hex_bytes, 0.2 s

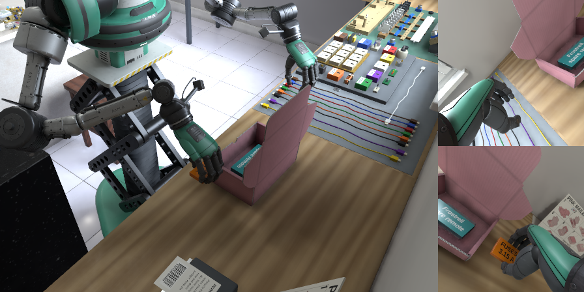R -23 651 641, -1 100 0, 80 0 -60, 40, tips 15 19 124, 21 74 125, 4 74 125, -12 73 122, -28 70 109. L 260 631 1005, -1 100 0, -63 0 78, 39, tips 15 -20 124, 21 -74 125, 4 -74 125, -13 -75 121, -28 -77 110. Base. Camera 1535, 1 67 75, 100 -2 0

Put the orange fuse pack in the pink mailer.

A788587F57EF7FB835BC8800800800800800800800800800800800800800800800800800800800800800965800800800800800800800800800800800800800800800800800800
